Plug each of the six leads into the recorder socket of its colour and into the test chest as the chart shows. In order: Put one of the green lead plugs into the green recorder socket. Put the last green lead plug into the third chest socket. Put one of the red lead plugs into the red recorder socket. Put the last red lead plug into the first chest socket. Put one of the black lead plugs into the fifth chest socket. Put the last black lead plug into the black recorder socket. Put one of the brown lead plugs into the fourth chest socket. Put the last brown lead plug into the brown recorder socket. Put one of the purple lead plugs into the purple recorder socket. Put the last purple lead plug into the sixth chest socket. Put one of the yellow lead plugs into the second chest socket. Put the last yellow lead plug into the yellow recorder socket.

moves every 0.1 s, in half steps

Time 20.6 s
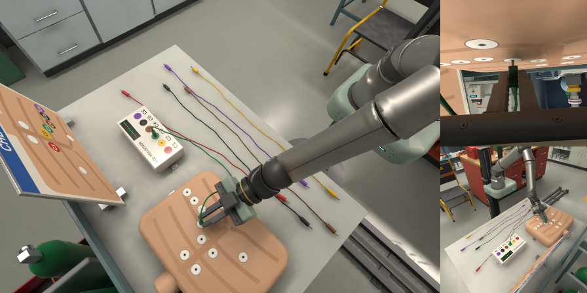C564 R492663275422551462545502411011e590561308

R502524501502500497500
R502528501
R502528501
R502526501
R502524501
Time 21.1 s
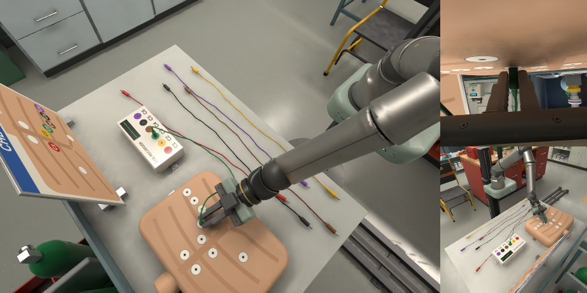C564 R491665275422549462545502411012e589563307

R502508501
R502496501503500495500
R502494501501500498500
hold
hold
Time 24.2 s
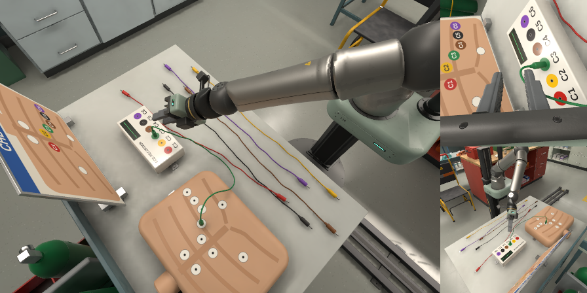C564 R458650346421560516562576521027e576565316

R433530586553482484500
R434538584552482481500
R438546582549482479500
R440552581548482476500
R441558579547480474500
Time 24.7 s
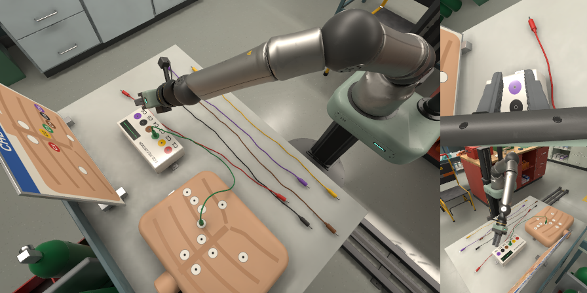C564 R440662370429562533566541563027e555574336

R441556579543480474500
R447552573540482474500
R454544561533484478500
R467532541521488484500
R483518525509494492500
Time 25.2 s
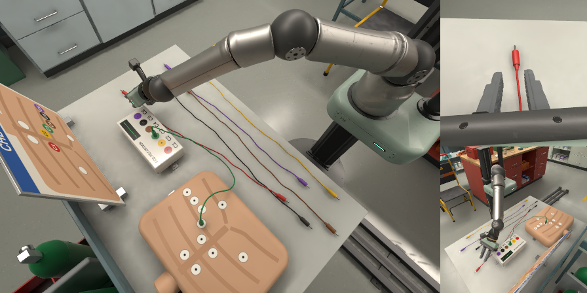C564 R426675388438564544560503580027e541591359

R493506508505498496500
hold
hold
R500500500
R499502502
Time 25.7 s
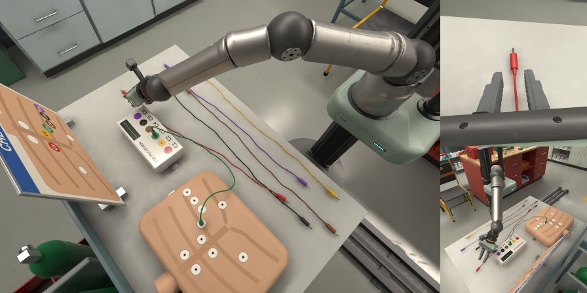C564 R425675389438564545559500581027e540592361

R492506507
R483512513499500502495
R472520521
R466526524500502500500
R471528523
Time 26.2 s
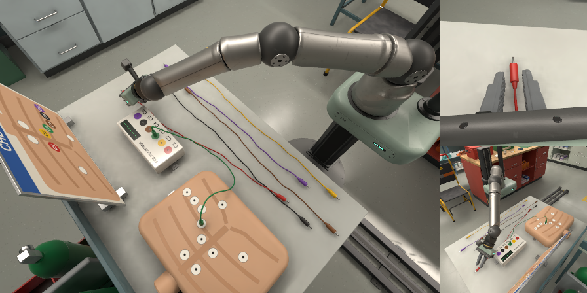C564 R419681394439565546560500580022e537602366

R479524516
R489516507
R494512503
hold
R500502500
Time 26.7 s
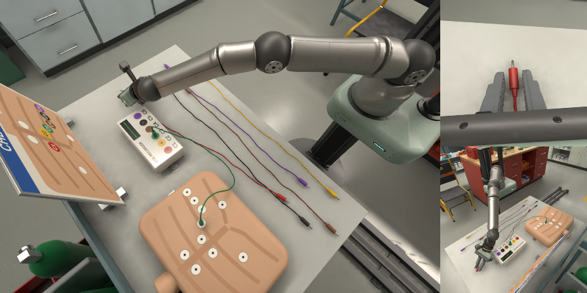C564 R416684396439564546560500580022e536611368

R500500500500500500478
hold
R500500500
hold
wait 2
R500490500496500502500
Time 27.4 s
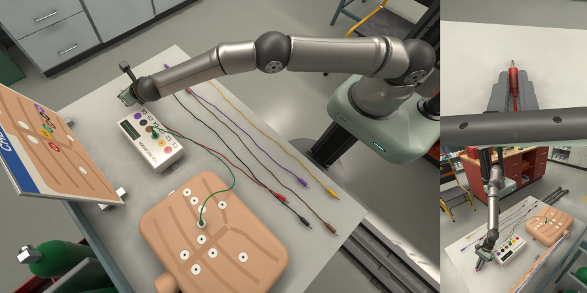C564 R416684396439564546560500580011e536611368

R502480497492504507500
R510466487480508512500
R518454471468512516500
R532448456457518519500
R542450439449522522500
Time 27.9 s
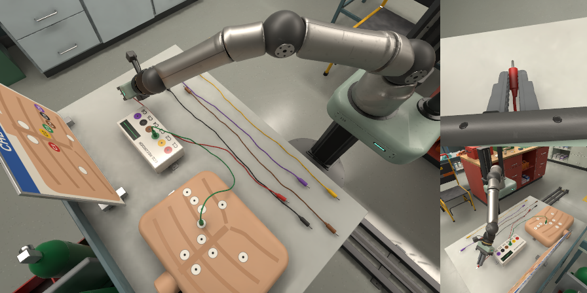C564 R421674390434566536565527571011e539593366

R547448433443524520500
R550448432440526517500
R551450430439528514500
R552454428439528511500
R552458428439526507500
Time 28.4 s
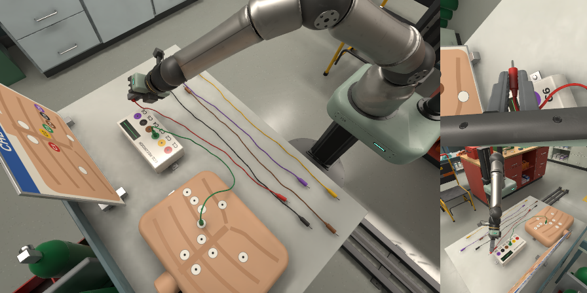C564 R434660370429569514570567525011e551569359

R554462429439526502500
R554464429439528498500
R552466428439528493500
R552466428440530489500
R552468428441530487500
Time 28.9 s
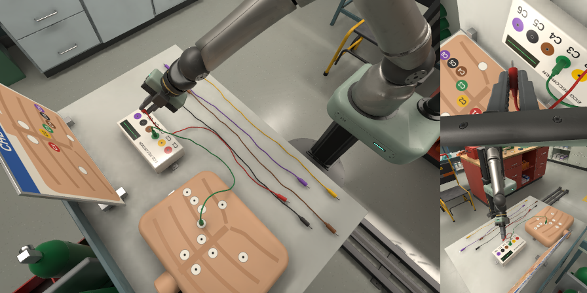C564 R450650351432573492570562465011e562554366

R554476429443530484500
R551490435443530479500
R545510440445530476500
R538532448450530474500
R523552467460526477500
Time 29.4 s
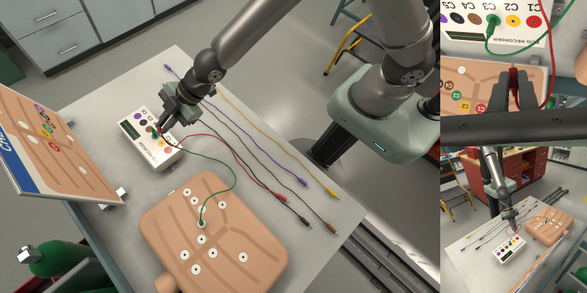C564 R463650333441576472560518422011e565551375

R509562484470520481500
R502562497482512487500
R500550500493504496500
R500532500
R499518502500500500500
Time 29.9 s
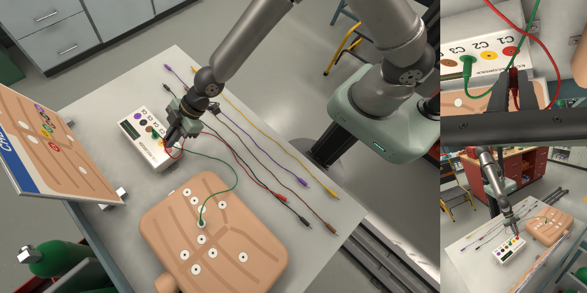C564 R464664331445577466552500415011e558559381

hold
R500502500
hold
hold
R500506500498500499500
R500510500496500500500
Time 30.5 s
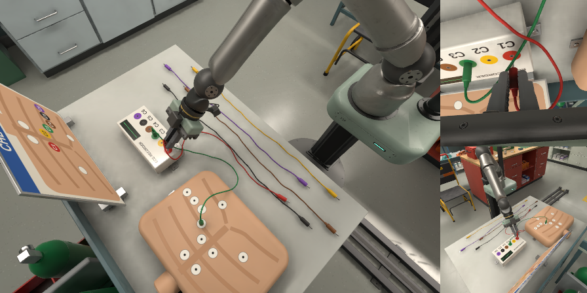C564 R464665331445576466552499415011e557560381

R500512500
R502512501
R500516500
R499520502501500498500
R501524498
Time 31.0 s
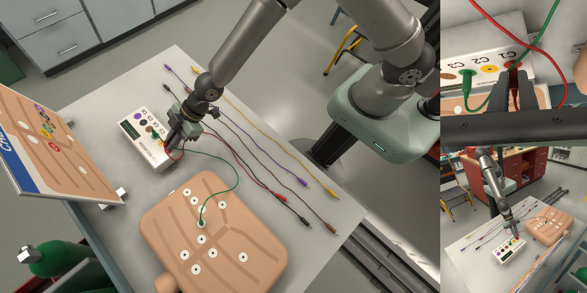C564 R464669332445576465552499415011e555563382

R503526499
R503530499502500497500
R502534501
hold
R502524501
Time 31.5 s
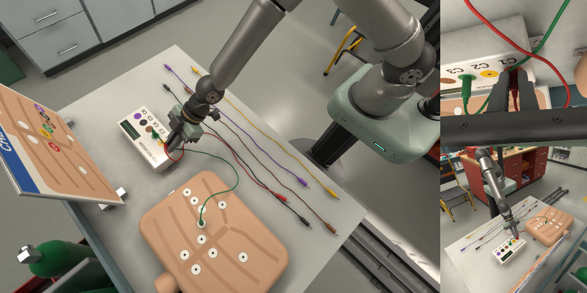C564 R464671332444575465552499415011e554564382

R503512499500500496500
R503498499
R502496501
hold
hold
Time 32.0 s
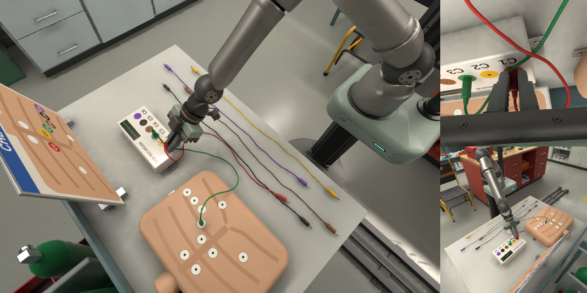C564 R464671332445576465552498415011e555564382

R501496498499500502510
R501496498499500502507
hold
R499500502
hold
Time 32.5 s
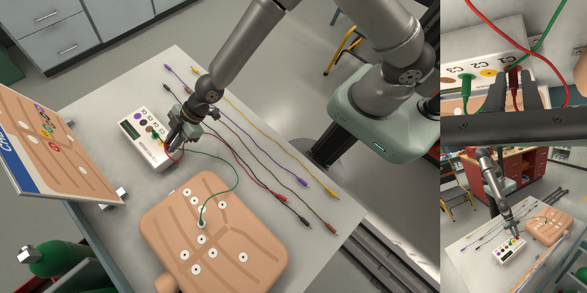C564 R464670332445576465552499415018e555563382

hold
hold
R505492503
R510480506498500496500
R520460509491502492500
R531448511484504488505
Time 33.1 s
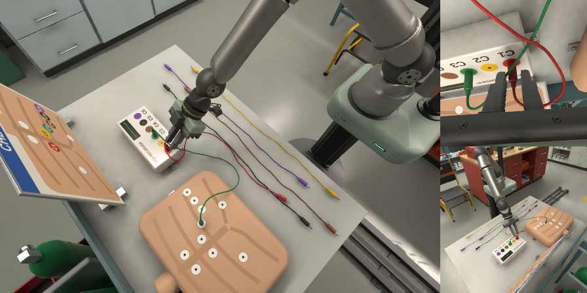C564 R467665333447576463551494414018e558561386

R548446500472506477500
R562454487461510464504
R574464475459512454500
R585478463463510447500
R589498456468510443500
